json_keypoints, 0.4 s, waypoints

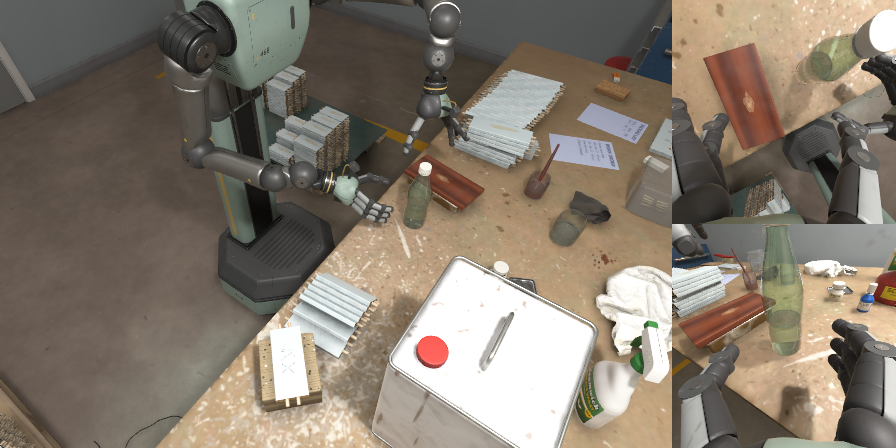R 549 -72 92, 83 49 -27, 51 -86 1, 107, tips 0 -63 145, 23 62 146, 0 62 146, -23 62 146. L 589 87 190, 21 -21 -96, -53 -85 7, 126, tips 0 74 145, 23 -102 130, 0 -72 147, -23 -102 129. Camera 910 -822 938, -37 53 -76, 81 58 1
{"right": {"points": [449.6, -130.7, 124.5, 516.2, -16.9, 91.5, 581.5, -126.2, 92.3], "thumb": [0.0, -63.0, 144.7], "index": [23.0, 61.7, 146.5], "middle": [0.0, 62.1, 146.5], "ring": [-23.0, 61.7, 146.5]}, "left": {"points": [563.9, 112.5, 304.2, 550.1, 25.3, 194.8, 627.5, 148.8, 184.3], "thumb": [0.0, 74.3, 145.1], "index": [23.0, -102.1, 129.5], "middle": [0.0, -72.5, 146.8], "ring": [-23.0, -102.0, 129.4]}}

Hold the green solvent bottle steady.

{"right": {"points": [466.0, -119.9, 119.0, 532.0, -5.5, 85.9, 598.1, -115.6, 86.5], "thumb": [0.0, -64.0, 144.4], "index": [23.0, 62.1, 146.3], "middle": [0.0, 62.4, 146.3], "ring": [-23.0, 62.1, 146.3]}, "left": {"points": [585.1, 28.0, 367.3, 543.0, -39.7, 251.6, 623.1, 82.2, 243.4], "thumb": [0.0, 74.4, 145.0], "index": [23.0, -103.4, 128.6], "middle": [0.0, -72.5, 147.4], "ring": [-23.0, -102.4, 128.9]}}
